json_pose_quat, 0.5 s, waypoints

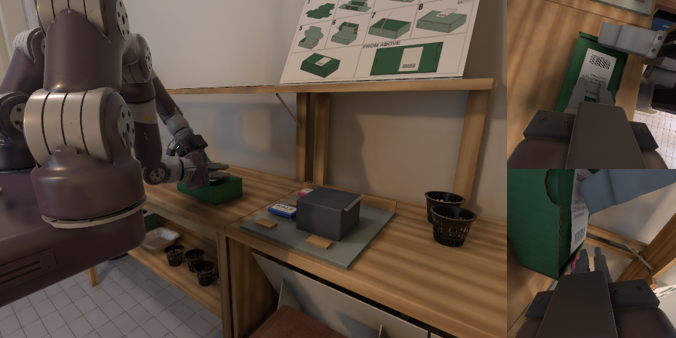R 495 22 893, 96 -14 -23, 26 41 87, 14. L 501 114 878, 10 -61 -79, -99 -10 -5, 25. Base. Camera -79 -604 1134, 72 64 -27, 66 -75 -3
{"right": {"position": [0.495, 0.022, 0.893], "rotation": [0.551, 0.460, 0.634, 0.289], "gripper": 0.014}, "left": {"position": [0.501, 0.114, 0.878], "rotation": [0.200, 0.695, -0.642, 0.255], "gripper": 0.025}, "base": [0.000, 0.000, 0.000]}

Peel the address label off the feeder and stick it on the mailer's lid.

{"right": {"position": [0.508, 0.045, 0.906], "rotation": [0.370, 0.616, 0.637, 0.280]}, "left": {"position": [0.504, 0.147, 0.893], "rotation": [0.197, 0.696, -0.642, 0.254]}}
